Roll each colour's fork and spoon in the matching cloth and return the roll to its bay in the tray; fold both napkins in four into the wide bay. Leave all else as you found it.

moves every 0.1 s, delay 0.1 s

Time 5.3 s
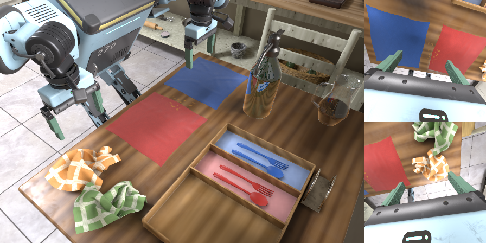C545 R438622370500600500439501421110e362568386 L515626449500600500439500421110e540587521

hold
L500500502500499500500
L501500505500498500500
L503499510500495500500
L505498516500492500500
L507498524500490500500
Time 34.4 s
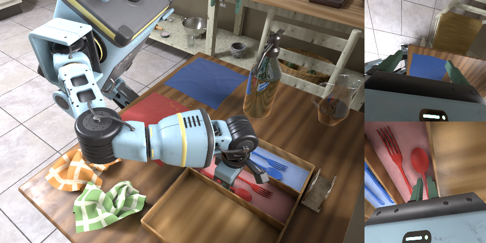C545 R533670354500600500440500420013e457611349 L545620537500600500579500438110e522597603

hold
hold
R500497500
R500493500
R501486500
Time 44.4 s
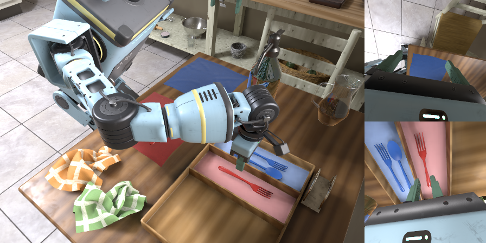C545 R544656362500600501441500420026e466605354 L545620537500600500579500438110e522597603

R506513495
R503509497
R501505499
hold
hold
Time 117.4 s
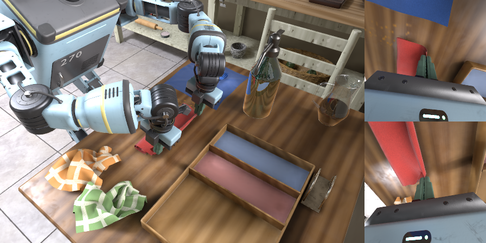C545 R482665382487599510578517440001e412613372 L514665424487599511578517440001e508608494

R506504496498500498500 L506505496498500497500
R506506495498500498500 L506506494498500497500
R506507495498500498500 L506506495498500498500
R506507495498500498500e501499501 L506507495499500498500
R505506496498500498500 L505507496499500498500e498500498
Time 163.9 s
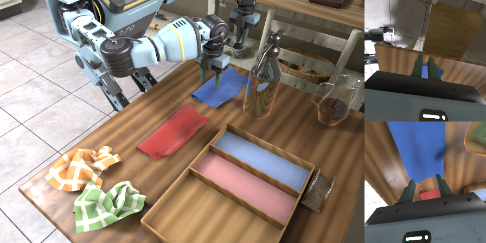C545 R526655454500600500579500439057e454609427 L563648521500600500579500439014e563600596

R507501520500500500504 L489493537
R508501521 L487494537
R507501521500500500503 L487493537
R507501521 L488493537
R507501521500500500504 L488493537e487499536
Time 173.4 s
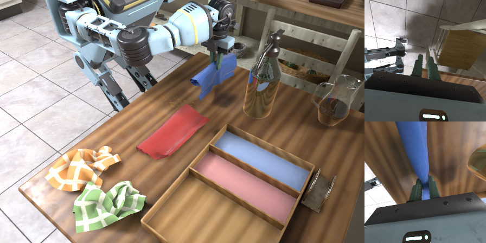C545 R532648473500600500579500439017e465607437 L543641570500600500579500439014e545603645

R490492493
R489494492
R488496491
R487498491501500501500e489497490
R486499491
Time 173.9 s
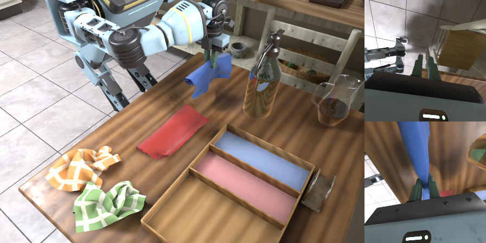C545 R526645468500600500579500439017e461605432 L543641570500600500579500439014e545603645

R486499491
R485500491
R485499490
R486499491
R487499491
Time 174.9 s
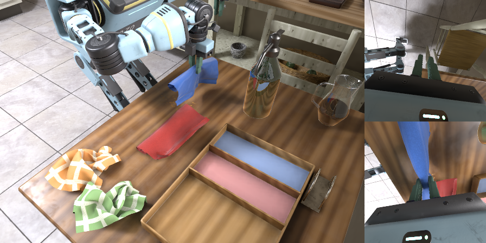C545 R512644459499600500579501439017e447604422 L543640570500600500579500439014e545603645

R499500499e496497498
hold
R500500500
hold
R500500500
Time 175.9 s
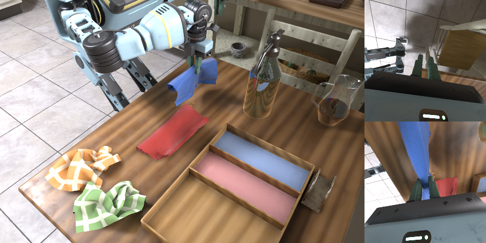C545 R512644458499600500579501439017e445602421 L543641570500600500579500439014e545603645

B504496500
B504495500
B505494500
B506494500
B507494500
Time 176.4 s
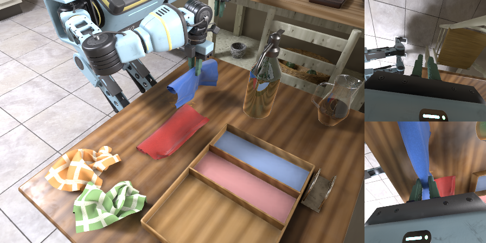C545 R512644455499600500579501439017e446602418 L544641566500600500579500439014e545603642

B507493500
B507492500
B507492500
B506493500
B506494500
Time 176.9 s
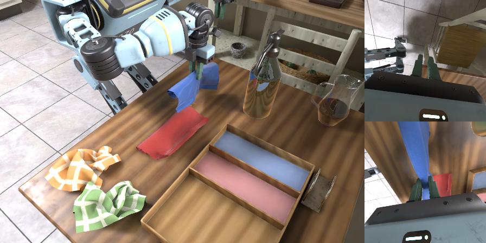C545 R512644449499600500579501439017e446602413 L544641560500600500579500439014e546603636

B506494500
B505495500
B504496500
B503497500
B502498500
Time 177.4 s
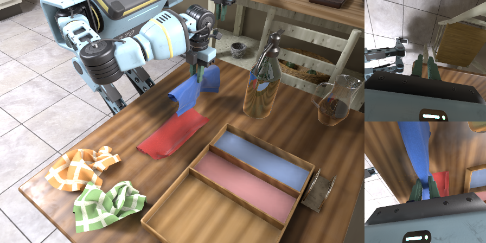C545 R513644445499600500579501439017e447602408 L545641557500600500579500439014e546603632

B501498500
hold
B501499500
B502498500
B503497500
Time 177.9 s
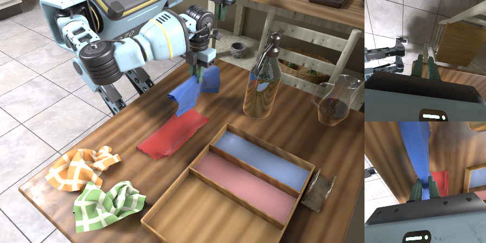C545 R513644444499600500579501439017e447602407 L545641556500600500579500439014e546603631

B504496500
B505495500
B506494500
B507493500
B507493500
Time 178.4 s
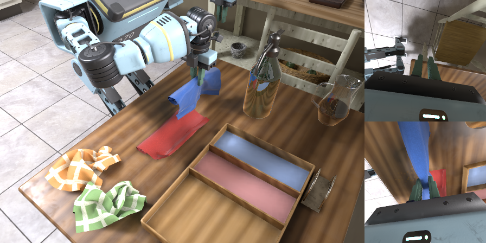C545 R513644441499600500579501439017e447602404 L545641552500600500579500439014e547603628

B507493500
B507493500
B506493500
B506493500
B506493500
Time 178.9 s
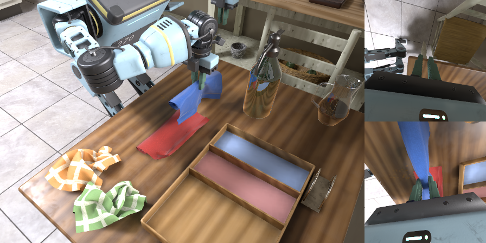C545 R514644435499600500579501439017e448602399 L546641546500600500579500439014e547603622

B506494500
B505495500
B504496500
hold
B501499500
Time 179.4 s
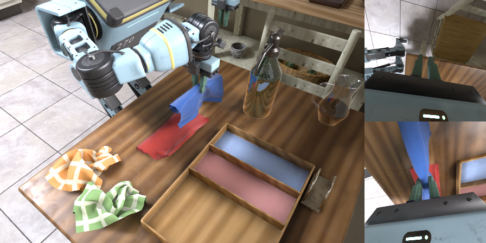C545 R514644431499600500579501439017e448602394 L546641542500600500579500439014e548603618

hold
B501499500
B502498500
B503497500
B504496500
B504495500
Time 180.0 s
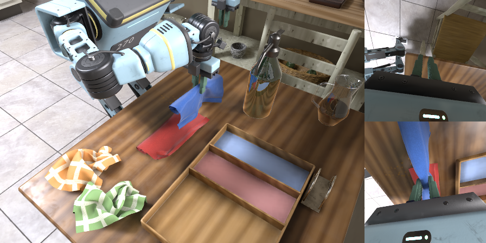C545 R515644430499600500579501439017e449602393 L546641541500600500579500439014e548603617

B505494500
B506494500
B507493500
B507493500
B507493500
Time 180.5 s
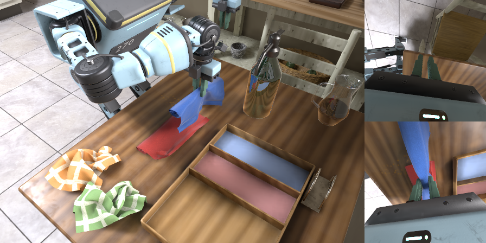C545 R515644426499600500579501439017e449602388 L547641537500600500579500439014e548603612

B507493500
B506493500
B506493500
B506494500
B505495500
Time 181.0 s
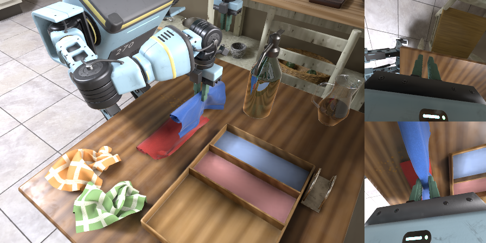C545 R515644420499600500579501439017e449602383 L547641532500600500579500439014e549603607

B504496500
B503497500
B502498500
hold
B501499500
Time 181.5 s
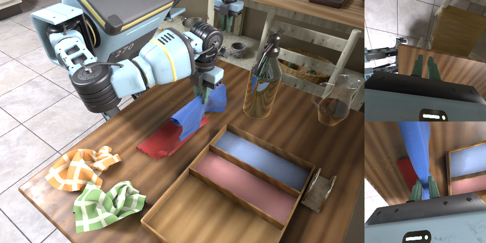C545 R516644417499600500579501439017e450602380 L548641529500600500579500439014e549603604

B501498500
B502497500
B503497500
B504496500
B505495500
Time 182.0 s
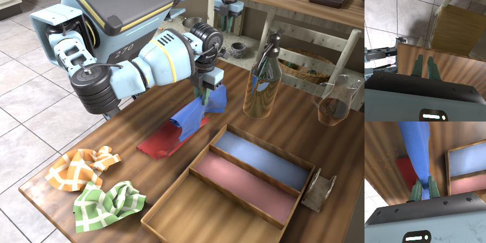C545 R516644416499600500579501439017e450602379 L548641527500600500579500439014e549603602

B506494500
B507493500
B507492500
B507493500
B507493500
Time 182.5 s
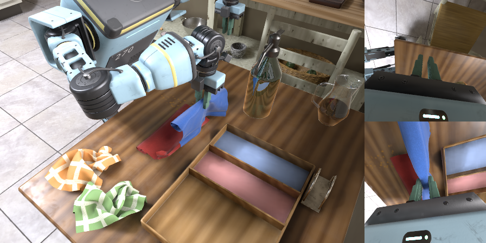C545 R516644411499600500579501439017e450602374 L548641522500600500579500439014e550603598

B507493500
B506493500
B505494500
B505495500
B505495500
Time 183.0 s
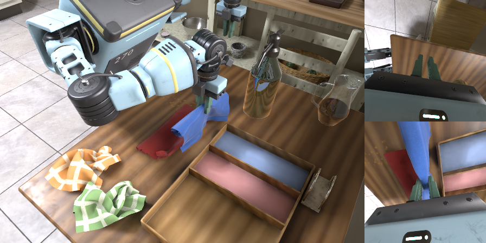C545 R517644406499600500579501439017e451602369 L549641517500600500579500439014e550603592

B504496500
B502497500
hold
B501500500
B501500500
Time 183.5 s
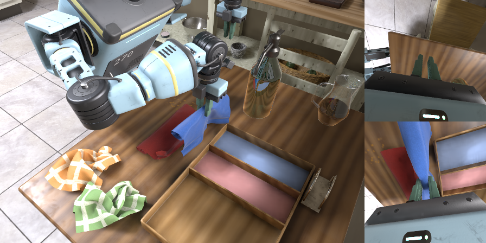C545 R517644403499600500579501439017e451602366 L549641515500600500579500439014e550603590

B502498500
B503496500
B504496500
B505495500
B506494500
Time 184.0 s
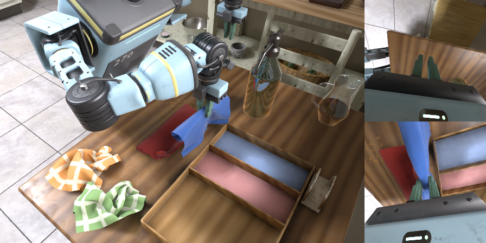C545 R517644402499600500579501439017e451602364 L549640513500600500579500439014e551603588

B506493500
B506493500
B507493500
B507493500
B507493500
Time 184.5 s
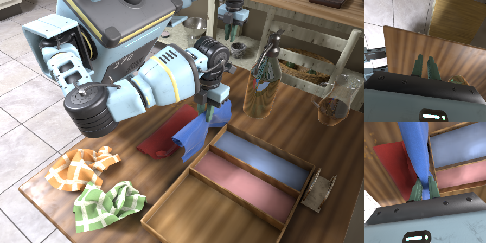C545 R518644397499600500579501439017e452602359 L550641508500600500579500439014e551603583

B506493500
B506493500
B506494500
B505495500
B504496500
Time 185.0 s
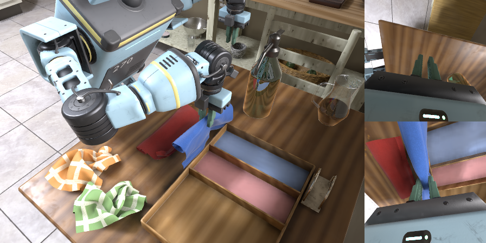C545 R518644391499600500579501439017e452602354 L550641503500600500579500439014e552603578

B503497500
B502498500
hold
hold
B501499500
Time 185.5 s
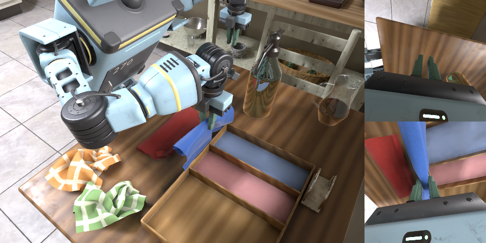C545 R519644389499600500579501439017e453602352 L551641501500600500579500439014e552603576

B503497500
B504496500
B504495500
B505495500
B506494500
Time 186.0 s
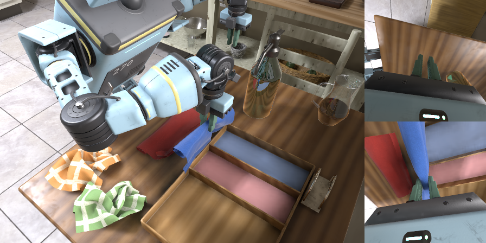C545 R519644387499600500579501439017e453602350 L551641499500600500579500439014e552603574

B506493500
B506493500
B507493500
B507493500
B507493500
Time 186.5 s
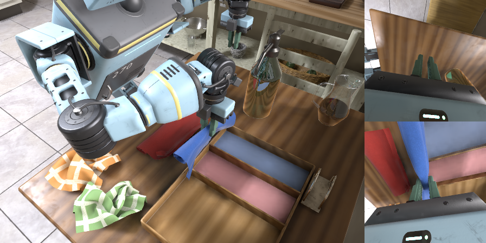C545 R519644382499600500579501439017e453602345 L551641494500600500579500439014e553603569

B506493500
B506494500
B505495500
B505495500
B504496500
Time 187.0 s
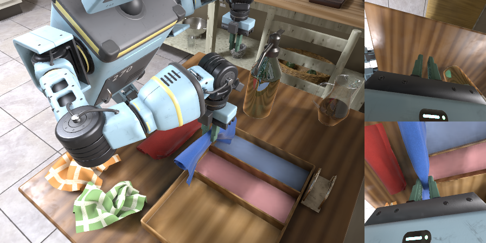C545 R520644377499600500579501439017e454602340 L552641489500600500579500439014e553603564

B502497500
B501499500
B501499500
B502498500
B503496500
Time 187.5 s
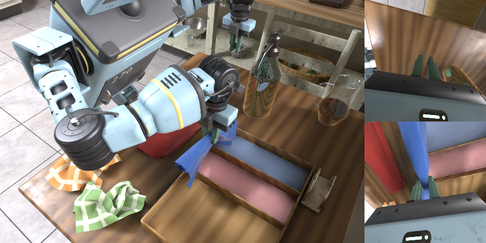C545 R520644376499600500579501439017e454602338 L552641487500600500579500439014e553603562

B505495500
B505495500
B504496500
hold
hold
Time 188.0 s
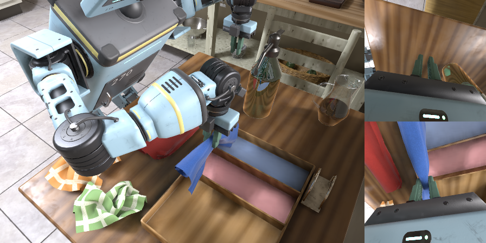C545 R520644372499600500579501439017e454602335 L552641483500600500579500439014e554603559

hold
hold
hold
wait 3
R501500499500499500500
R501500499500497500500
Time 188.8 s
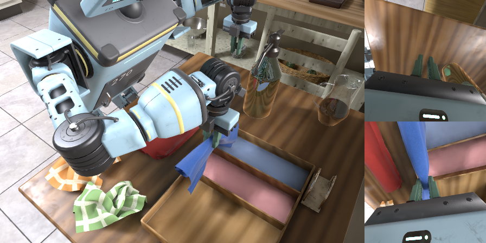C545 R520644372499600500579501439017e454602335 L552641484500600500579500439014e554603559

R502500498500495500500
R503500497500492500500
R505500496500489500500
R506500495500487500500
R506500495500487500500
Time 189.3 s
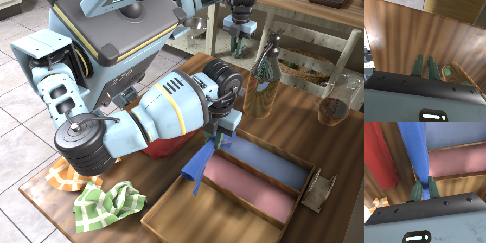C545 R522644371499600500586501449017e455602335 L552641484500600500579500439014e554603559

R506500495500486500500
R506500494500486500500
R506500495500486500500
R506500495500486500500
R506500495500486500500
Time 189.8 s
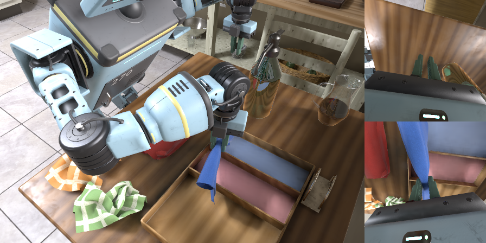C545 R525644368499600500597501474017e457603336 L552641484500600500579500439014e554603559

R507501494500486500500
R507501494500486500500
R506500494500486500500e503498502
R506500495500486500500e502495502
R506500495500486499500e503497502
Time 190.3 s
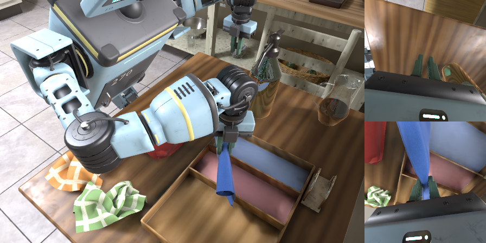C545 R529644365499600500600501501017e459603338 L552641484500600500579500439014e554603559

R506499495500486499497
R506500495500486500500
R506500495500486500500
R506500494500486500500
R506500494500486500500
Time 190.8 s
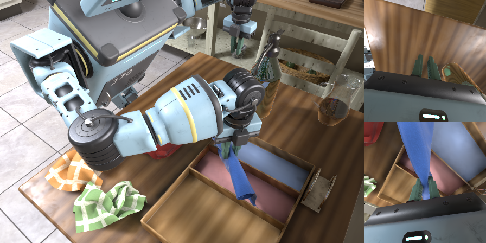C545 R532644362500600500596500528017e460603339 L552641484500600500579500439014e554603559

R506500495500486500500
R507500495500486500500
R507500495500486500500
R506500494500486500500
R506500494500486500500
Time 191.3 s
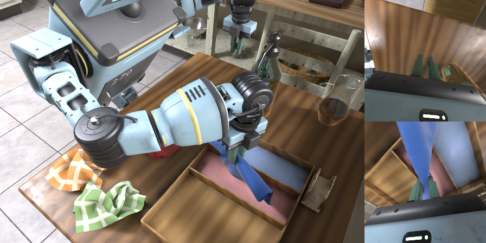C545 R536644359500600500585500553017e462603341 L552641484500600500579500439014e554603559

R506500495500486500500
R506501495500486500500
R506501495500487500500
R505500496500489500500
R504499497500491500500
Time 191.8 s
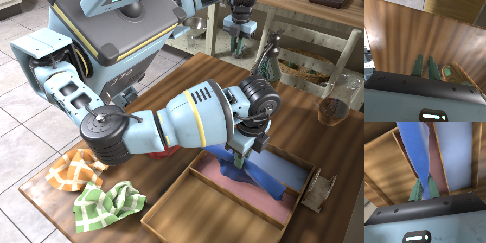C545 R539644356500600500568500573017e465603342 L552641484500600500579500439014e554603559

R503499498500493500500
R502500498
R500500499500499500500
hold
R500500500
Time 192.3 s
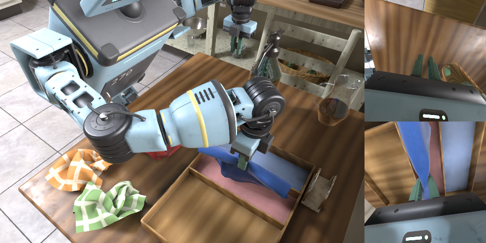C545 R541644355500600500560500580017e466603343 L552641484500600500579500439014e554603559

hold
hold
hold
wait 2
R499500500
hold
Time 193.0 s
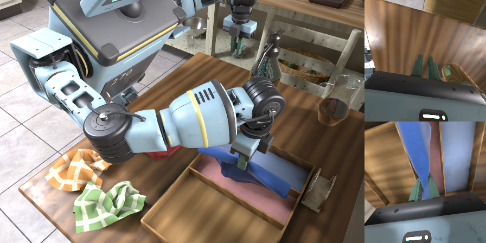C545 R541644355500600500560500580017e466603343 L552641484500600500579500439014e554603559

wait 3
R500501500
R501502500
R502504501
R503507502
R504510503e502501502
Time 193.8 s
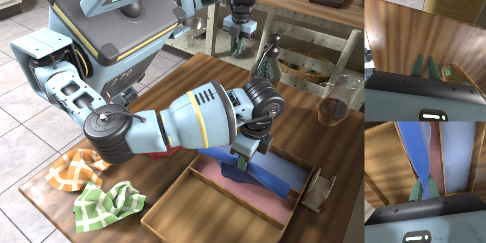C545 R541645355500600500560500580017e466603343 L552641484500600500579500439014e554603559

R505511503500499500500
R506511503
R506513503
R507511505
R507509508
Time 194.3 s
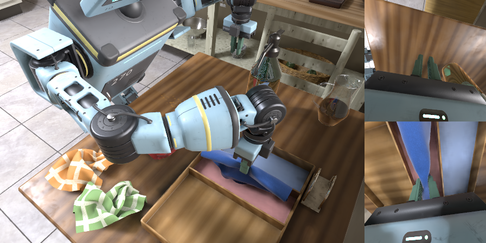C545 R544651357500600500559500581017e468606345 L552641484500600500579500439014e554603559

R507507510
R508506510
R509506510
R509505511
R508503511
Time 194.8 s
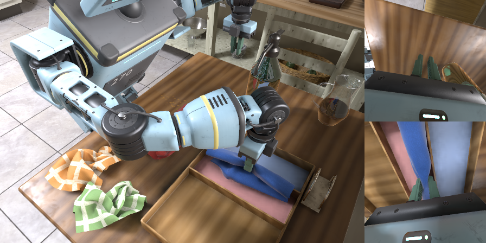C545 R548656362499600500559500581017e472608349 L552641484500600500579500439014e554603559

R509502512
R509502512
R509501512
R509501511
R509501511
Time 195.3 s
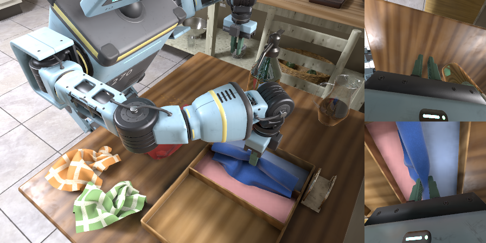C545 R553657368499600500559500581017e477608355 L552641484500600500579500439014e554603559

R508503511
R507506510
R506509508
R506511506
R505512506
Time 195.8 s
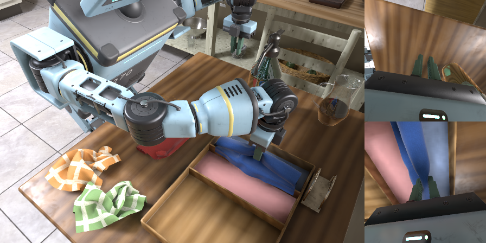C545 R557660374499600500559500581017e481610361 L552641484500600500579500439014e554603559

R505512507
R506511508
R505510507499500499500
R504508505
R503507503500500500500e504499505
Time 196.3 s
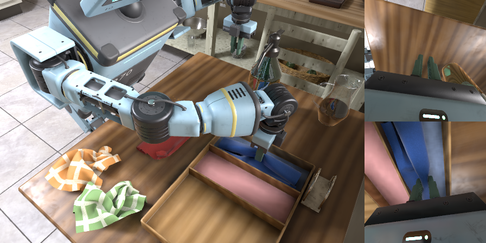C545 R560666378500600500559500581017e484613365 L552641484500600500579500439014e554603559

R502505502
R501503501
hold
hold
hold
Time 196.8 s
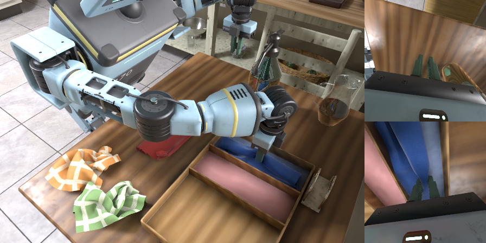C545 R561668379500600500559500581017e485613366 L552641484500600500579500439014e554603559

hold
hold
hold
hold
hold
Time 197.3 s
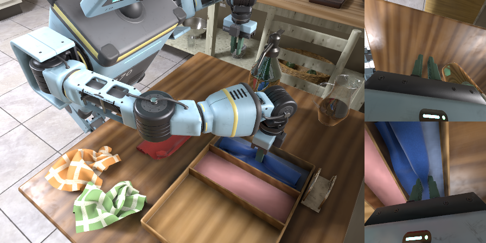C545 R561668379500600500559500581017e485613366 L552641484500600500579500439014e554603559

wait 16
R499500498
R497500497
R497501496
R497501495
R496500494
